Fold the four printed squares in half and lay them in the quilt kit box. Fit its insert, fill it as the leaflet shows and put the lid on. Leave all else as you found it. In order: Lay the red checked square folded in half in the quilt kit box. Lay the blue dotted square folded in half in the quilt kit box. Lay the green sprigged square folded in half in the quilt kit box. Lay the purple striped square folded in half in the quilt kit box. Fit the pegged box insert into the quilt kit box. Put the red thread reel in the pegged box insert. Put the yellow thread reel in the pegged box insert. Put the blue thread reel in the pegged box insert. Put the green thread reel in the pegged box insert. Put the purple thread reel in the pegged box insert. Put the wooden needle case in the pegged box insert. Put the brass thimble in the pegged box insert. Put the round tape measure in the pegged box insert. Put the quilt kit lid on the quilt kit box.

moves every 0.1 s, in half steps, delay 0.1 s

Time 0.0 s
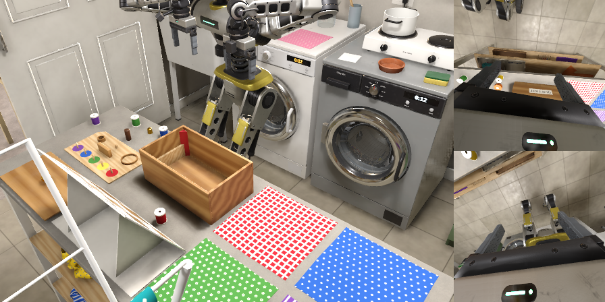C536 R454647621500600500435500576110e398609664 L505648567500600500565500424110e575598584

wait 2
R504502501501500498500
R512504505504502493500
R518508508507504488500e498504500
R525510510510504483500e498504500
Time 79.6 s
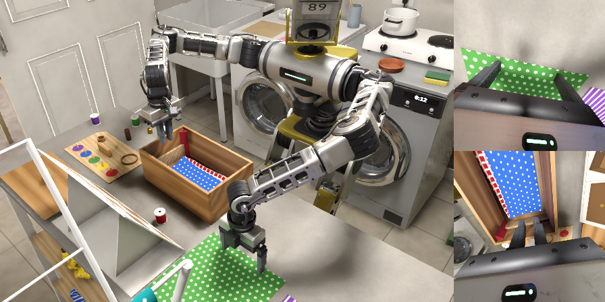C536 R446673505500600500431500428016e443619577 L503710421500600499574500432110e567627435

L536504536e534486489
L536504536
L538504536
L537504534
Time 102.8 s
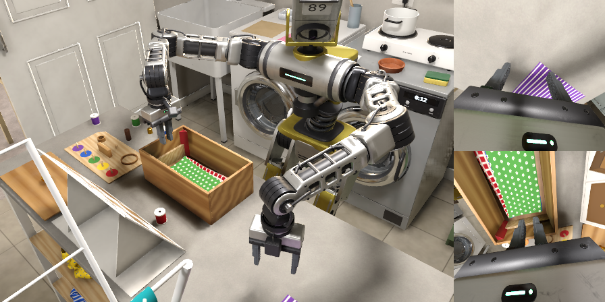C536 R446673505500600500431500428016e442622576 L521689396500600500596500472075e583618431

L516524457496476499500
L516534457494478500500
L518542456494480501500
L518544456494482501500
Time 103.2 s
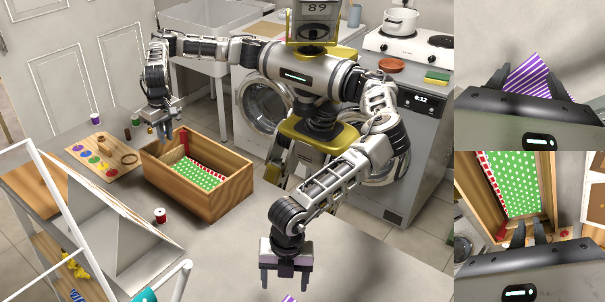C536 R446673505500600500431500428016e442622576 L525695386500600498600500491075e581623430

L516542459494482500500
L514538464494484500500
L510530475496490501500
L505522486498494500500
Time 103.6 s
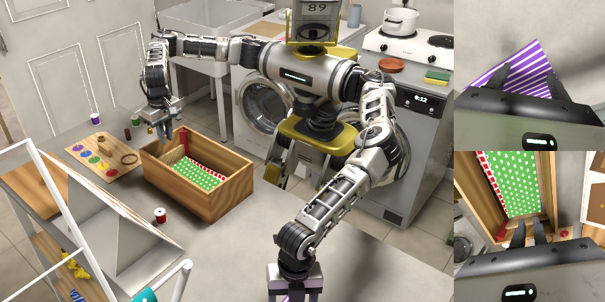C536 R446673505500600500431500428016e442622576 L529704378500600494600500503075e579631430

L502518493
L501518496
L500516498
L500514500
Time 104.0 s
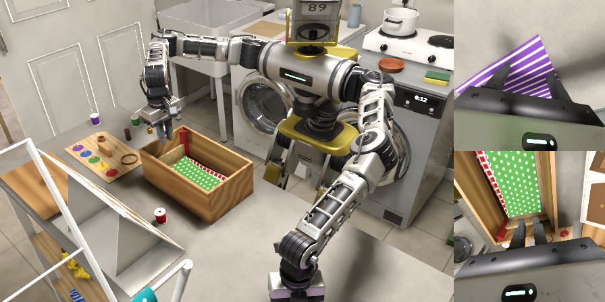C536 R446673505500600500431500428016e442622576 L529708376500600493600500505075e577634431

L500508500
hold
hold
L500504515
L500504531
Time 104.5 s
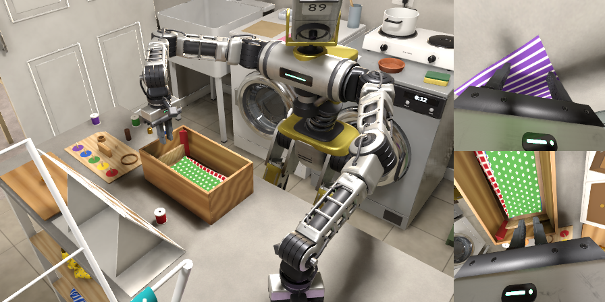C536 R446673505500600500431500428016e442622576 L529709376500600493600500505075e577635431

L501504545
L503504553
L504504557
L502504557e536490495
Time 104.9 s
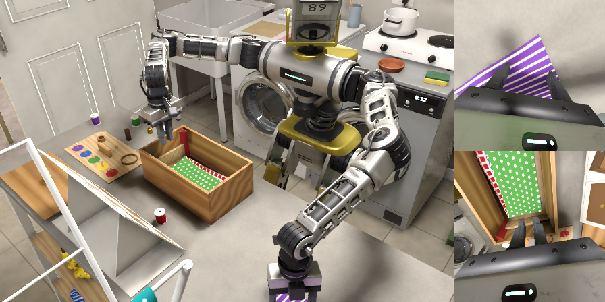C536 R446673505500600500431500428016e442622576 L529709385500600493600500505075e584630429

L502504557
L502504557
L504504557
L504504557
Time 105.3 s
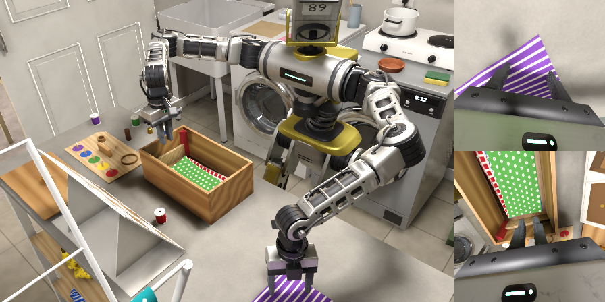C536 R446673505500600500431500428016e442622576 L529709397500600493600500505075e590628428

L502504557
L502504557
L504504557
L504504557
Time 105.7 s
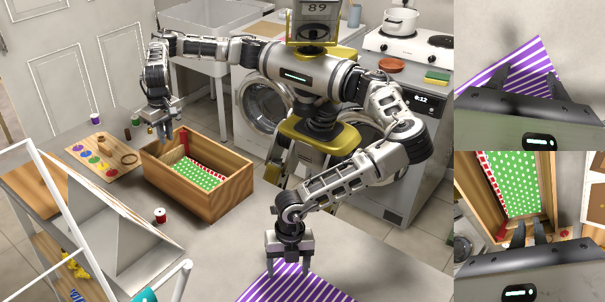C536 R446673505500600500431500428016e442622576 L530709408500600493600500505075e594625428

L502504557e512504499
L502502557e508510498
L504502557e502504500
L504504557e498498500
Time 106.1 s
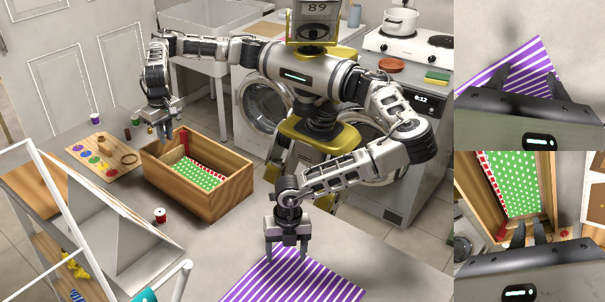C536 R446673505500600500431500428016e442622576 L530709420500600493600500505075e596625428

L502502557e496494501
L502502557
L502502555
L503502555
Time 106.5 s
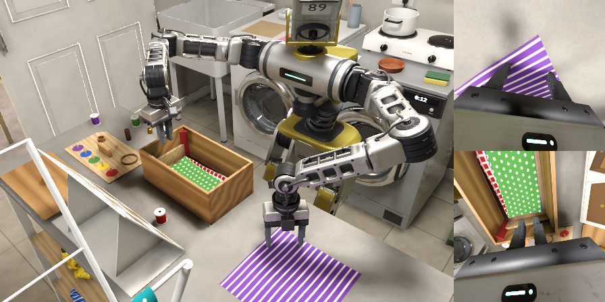C536 R446673505500600500431500428016e442622576 L530709433500600493600500505075e595624428

L503502555
L502502555
L502504555
L502502555
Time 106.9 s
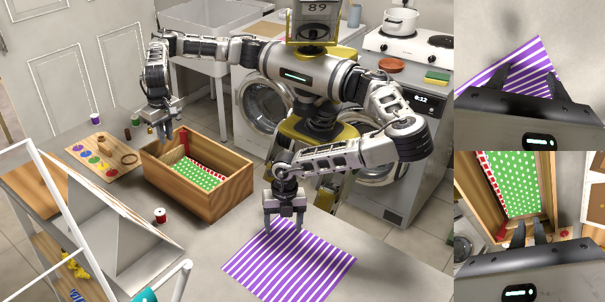C536 R446673505500600500431500428016e442622576 L531709444500600493600500505075e593624428

L502502557e474492504
L501502553e474494504
L501502545
L502504534
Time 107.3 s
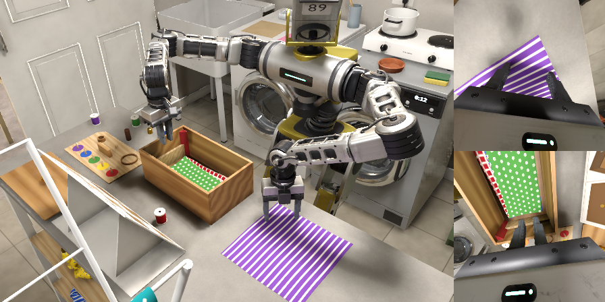C536 R446673505500600500431500428016e442623576 L531709456500600493600500505075e588623429

L501504520
hold
hold
hold
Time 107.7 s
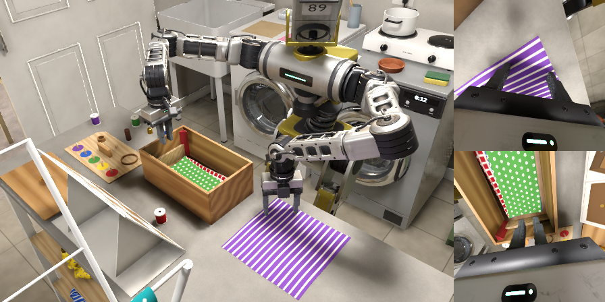C536 R446673505500600500431500428016e442623576 L531709461500600493600500505075e585623430

L500488502
L500472500
R504500499 L501462496500502500500
R505500497 L501460496500506500500
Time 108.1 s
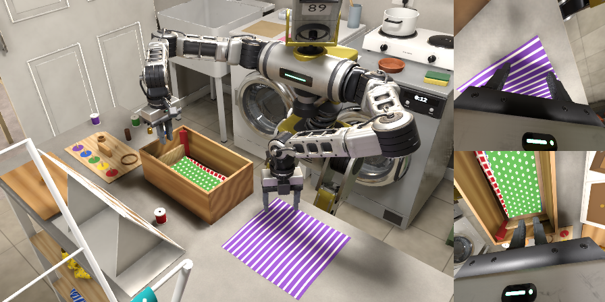C536 R446673505500600500431500428016e442623576 L531706461501600493600500505075e586622430

L500474498
L501492498
R500500500
hold
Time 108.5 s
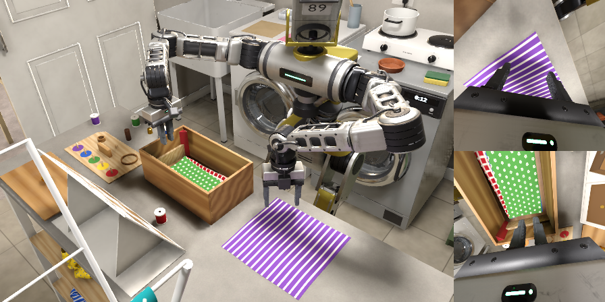C536 R447673504500600500431500428016e442623576 L531701460500600493600500502075e589619430

R501500498500500500528 L500500498500502500495
R510500491 L502500491500514500500
R519500485 L506498482500526500500
R525500483500498502500 L509498477500532498495e518492499
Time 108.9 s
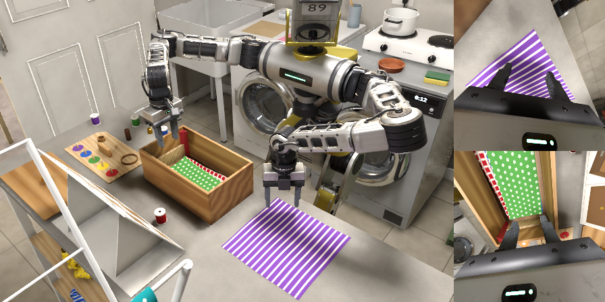C536 R449673503500600500431500428044e442622575 L532701459500600493600500495070e590619430

R525500483 L509498477501534498500
R522498482 L509498479501534498495
R524498482e503490481 L509498479500534500500
R524500482 L509498479500534500495
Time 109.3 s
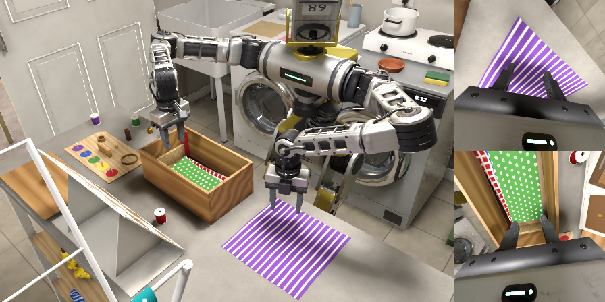C536 R454672499500600500431500427044e442622571 L534700454499600494595499469060e594619429

R524500482 L509498479500532498500
R524500482 L509498479500532498495
R524500482 L509498479500534498500
R525500483500498498500 L509498477501534498494
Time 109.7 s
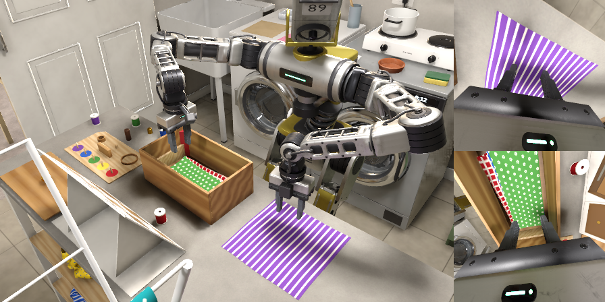C536 R459672495499600500431500427044e443620566 L536700449498600494584498446050e599619429

R523500484 L509498477502532500500
R522500482 L509500479500532500500e519498501
R524498482 L509500479500534498500e515498500
R524498482 L509498477500534498500e516502500
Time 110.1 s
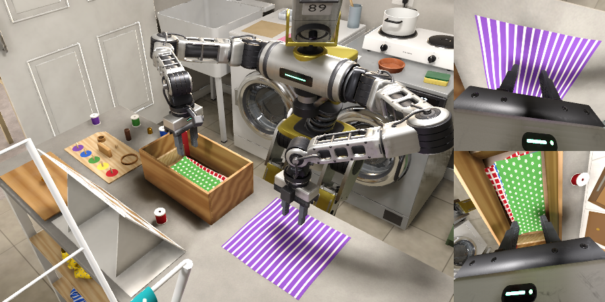C536 R465672491500600500432500427044e444620561 L538700445498600495568498426044e604620429

R524500482 L509498477500534500500e517500502
R522500482 L509498479500534500500
R522498482 L509496479500532498500
R524498482 L509498479500532498500
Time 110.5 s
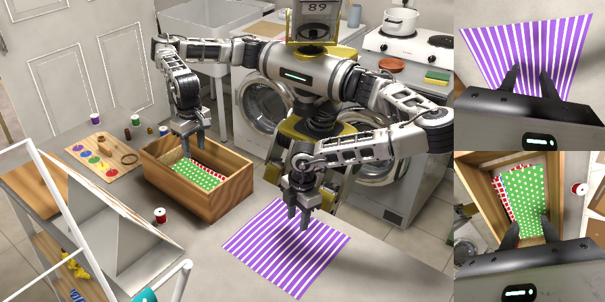C536 R470672487500600500432500427044e446619556 L540699440497600496546498411044e608620430

R524500482 L509498479501534498500
R524500482 L509498479501534498500
R522500482500498500500 L509498477500534500500
R525500483 L509498477500534500500
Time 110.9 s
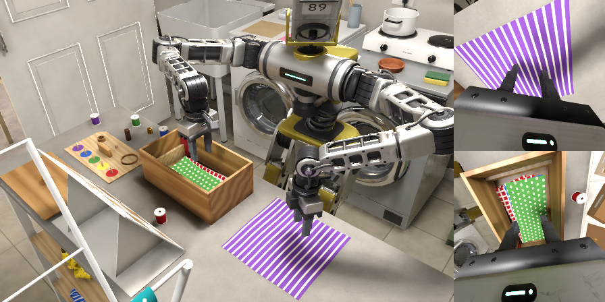C536 R475672483500600500432500427044e448619550 L542699435498600497522498402044e611621430

R525500483 L509498479500532498500
R522500482e513490478 L509498479500532498500
R522500482 L509498479500534500500e511498503
R524498482 L509498477500534500500
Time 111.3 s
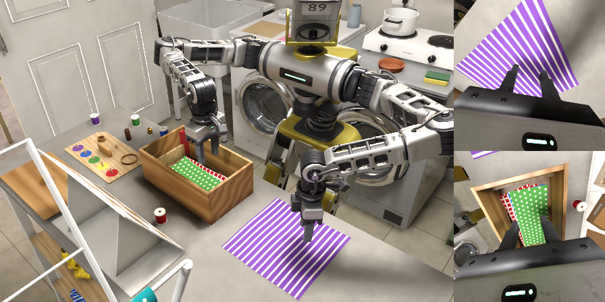C536 R481672479500600500432500426044e450618545 L544698430498600498496498400044e614622430

R524498482 L509498477500532498500
R524500482 L509498479501532498500
R524500482 L509498479501534498500
R525500483 L509498479500534498500
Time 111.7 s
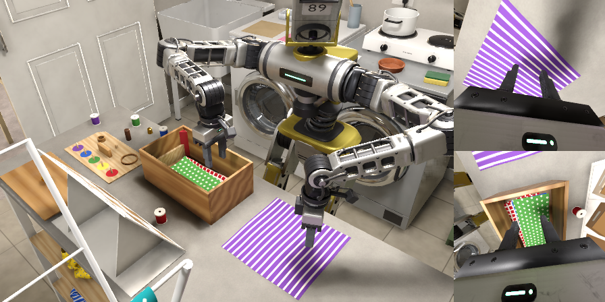C536 R486672475500600500432500426044e453617540 L546698425499600499471499404044e616622431

R523498484 L511498479500534500500
R522498482 L511498479500534500500
R524500482500498500500 L509498479500532498500
R526502479 L507500480500532498500
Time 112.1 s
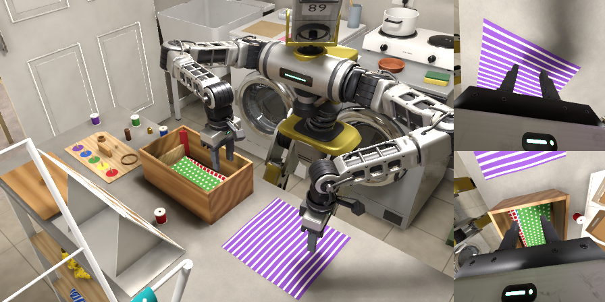C536 R491671471500600500433500426044e456617535 L548697421499600500447499415044e618623431

R531502474 L508502482500528500500e498496500
R543508458 L505508488500516500500
R558516442 L501512496500506500500
R566520434e566506436 L501518498
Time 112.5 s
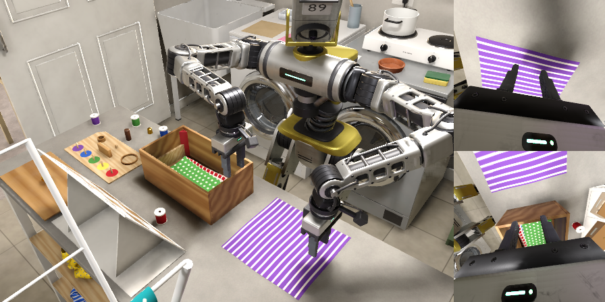C536 R500673463500600501433501426044e462618527 L550698417500600500433500425044e618623431

R564522436 L500518500
R551532448 L500516500
R536546462498500500500 L500514500
R520560481 L500514500
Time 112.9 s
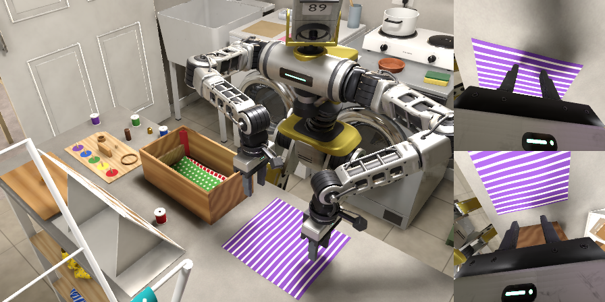C536 R513679451500600501433501426044e477621515 L550702417500600500433500425044e617624431

R507572494 L500514500
R500578500 L498514500
R500578500e503536495 L500512500
R500572500e505530495 L500512500
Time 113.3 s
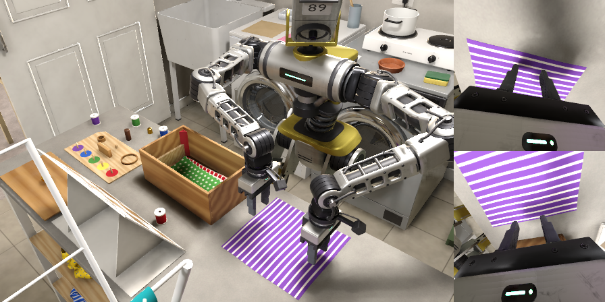C536 R514695449500600500433500426044e479630512 L550705417500600500433500425044e616625430

R500560500 L500512500
R500542500 L500512500
R498530500 L500514500
R500520500 L500512500
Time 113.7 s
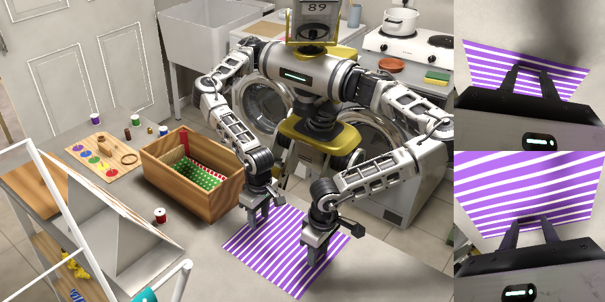C536 R514707449500600500433500426044e480636511 L550708417500600500433500425044e616626430

R500516500 L500512500
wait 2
R500504500 L500504500
hold
R500504500500500500495 L500504500500502500495
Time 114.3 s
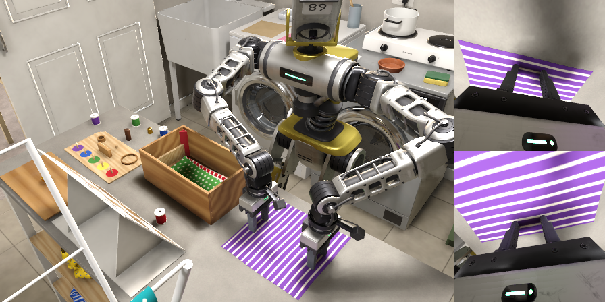C536 R514710449500600500433500426044e481638511 L550710417500600500433500425044e615627430

hold
L500504500500500500495
R498504500500500500495
L500504500500500500495
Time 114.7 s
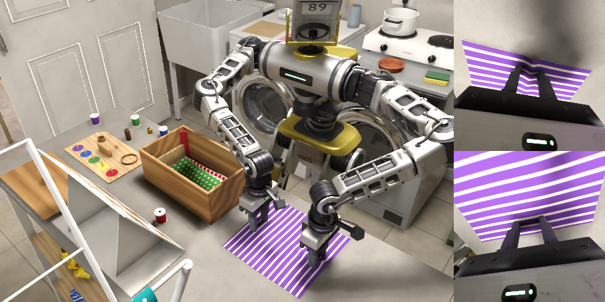C536 R514710449500600500433500426040e481638511 L550710417500600500433500426034e615627430

R498504499500500500495
L500504500500500500495
R500504500500500500495
L500502500500500500495
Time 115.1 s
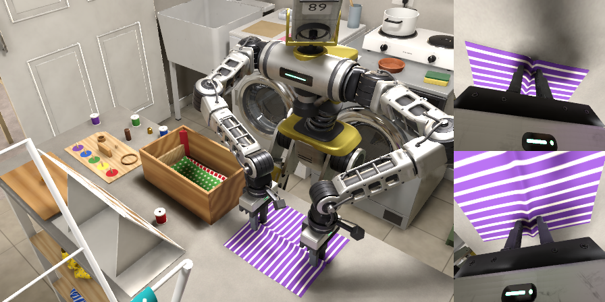C536 R514710449500600500433500426030e481638511 L550710417500600500433500426025e615627430

R500504500500500500495
L500504500500500500495
R498504500500500500495
L500502500502500500495
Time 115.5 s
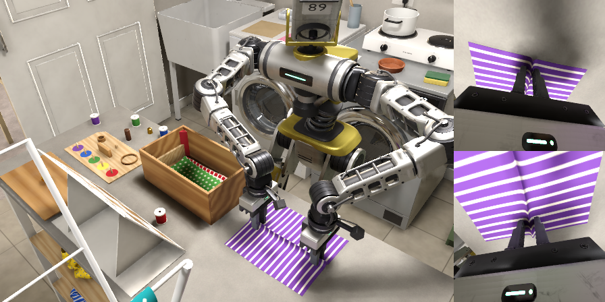C536 R514710449500600500433500426020e481638511 L550710417500600499433500426015e615627430

R500504500500500500495
L500504498500500500497
R500504500500500500497
L500502500500500500497
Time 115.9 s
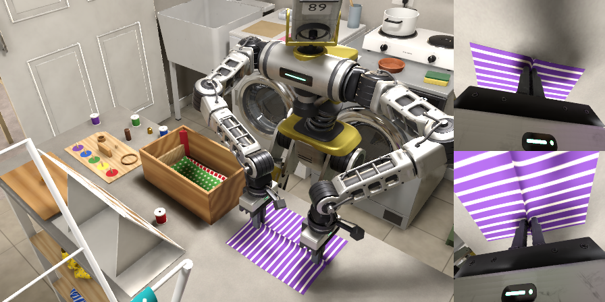C536 R514710449500600499433500426011e480638511 L550710417500600500433500426004e615627430

R498504499502500500497
hold
hold
hold
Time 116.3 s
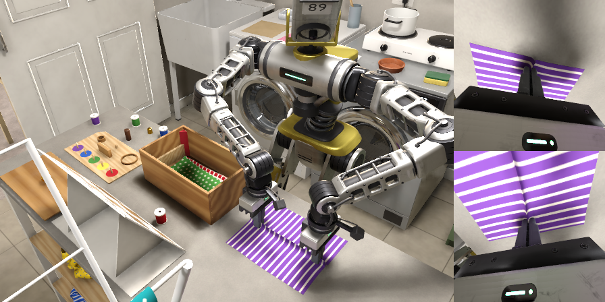C536 R514710449500600500433500426002e481638511 L550710417500600500433500426002e615627430

R500504500 L500504500500500500505
R500504500500500500505
hold
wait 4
R500488500 L502488500
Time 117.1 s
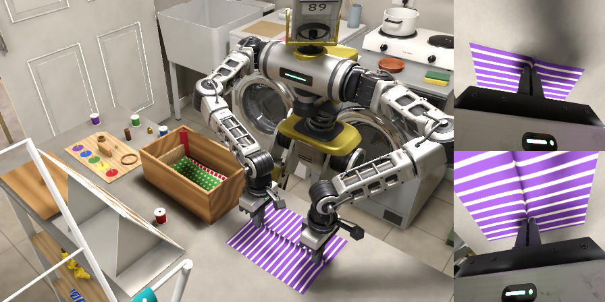C536 R514710449500600500433500426002e481638511 L550710417500600500433500426002e615627430

R500474500 L502474500
R498462500 L500460500
R498456500 L500456500
R498454500 L500456500
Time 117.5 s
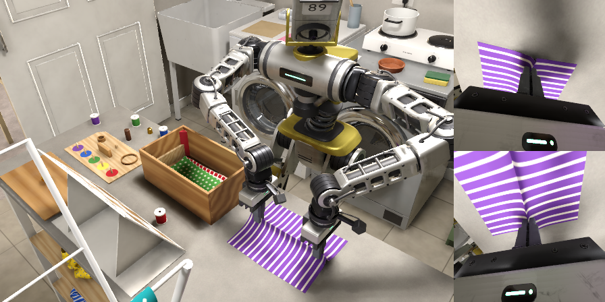C536 R514703449500600500433500426002e480636511 L550703417500600500433500426002e617626430

R500456500e499468502 L500456498
R500456500e500468502 L500456498
R500456502 L500456500e505482505
R500456502 L500456500e505480505
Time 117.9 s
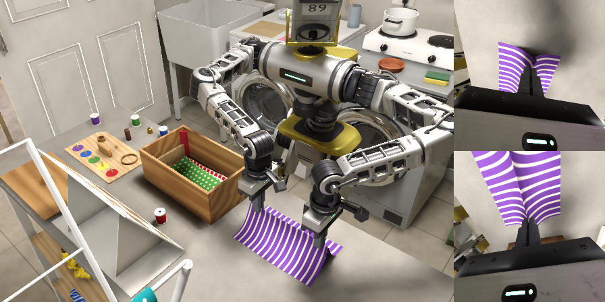C536 R514693449500600500433500426002e479630512 L550693417500600500433500426002e618623431

R500456500 L500456500e507484504
R500456498 L502456500e505484505
R500452500 L500452500
R500440500 L500440498500500500500
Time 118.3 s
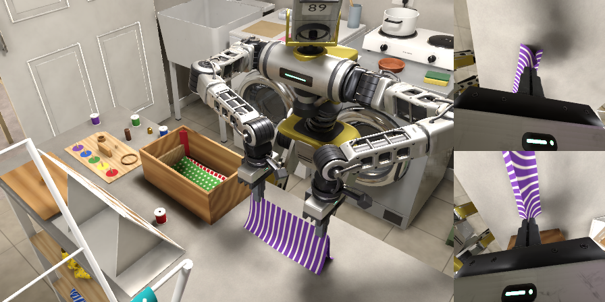C536 R514683449500600500433500426002e479624512 L550683417500600500433500426002e620619432

R498428500 L500428498
R500418500 L502420500
R498414500 L500414500
R499414502 L500412500e492466508
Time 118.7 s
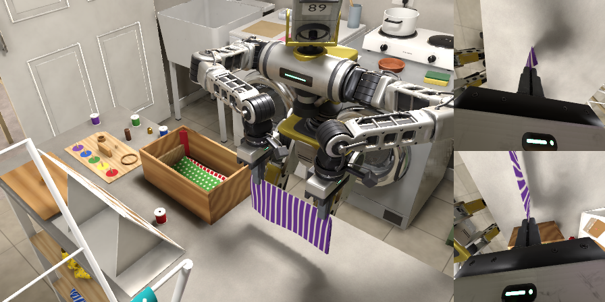C536 R514666449500600500433500426002e481617513 L550667417500600500433500426002e620615434

R499416502 L499414502e490464509
R491426513 L492426510e485470506
R480442526 L481444523e479472505
R464468546 L464470544e472474503
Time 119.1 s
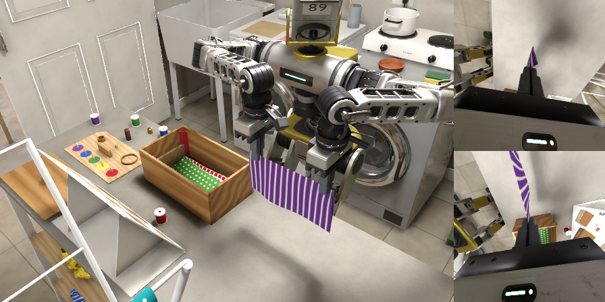C536 R513649451500600500433500426002e483609515 L549649419500600500433500426002e618608435

R450490562500502500500 L449490560e463478501
R443500570e426494560 L445500569500502500500e457478501
R446502571e433496562 L446502571e453478503
R446502571e440500565 L445502569e450478504
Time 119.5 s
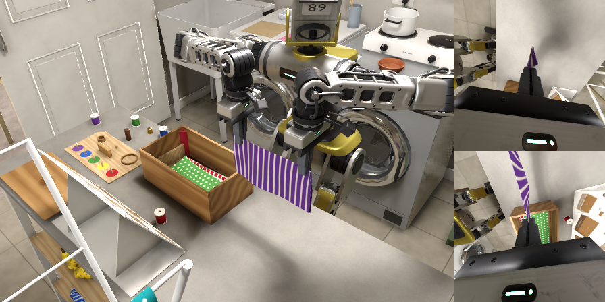C536 R502646465500600499433500426002e470606525 L538646432500600500432500426002e610602436

R446502571502502501500 L443502570e444480506
R446500571 L443502570e442480508
R446498571 L445502569502502500500e439478513
R446498571 L445502569e438480516
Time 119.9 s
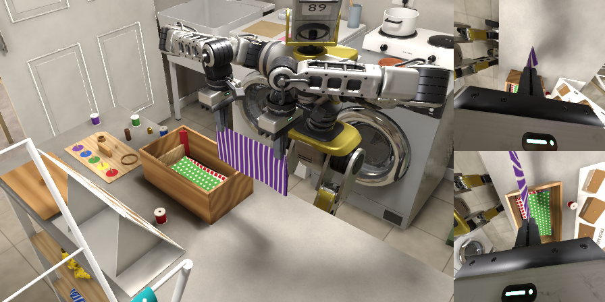C536 R490647481500600500432500427002e457606540 L525646448500600500432500426002e598597437

R446500571 L444502572e437482520
R446500571 L443502570e434484523
R445500569502502500500 L443502570e435484527
R445500569 L445502569500502502500e434486531
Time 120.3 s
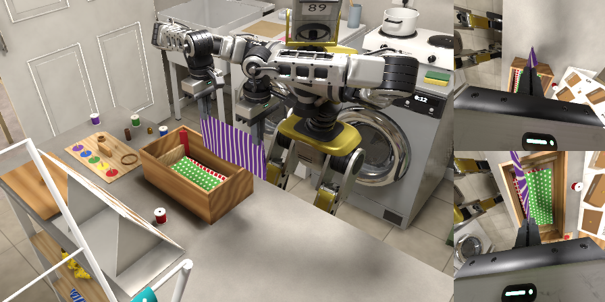C536 R478646496500600500432500427002e448609557 L513646463500600500432500427002e584593442

R446500571 L446502571e435490535
R444500572 L444502572e431494538
R447500569 L445502568e434496541
R455506559500502502500 L455508557e445498536
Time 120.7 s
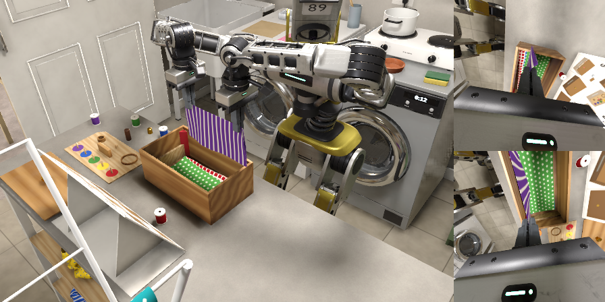C536 R466647512501600500431500427002e444613575 L501646479500600500431500427002e569590449

R466514546 L466516546500502500500
R482530527 L482530527
R495544512 L495546512
R501550504 L501554504
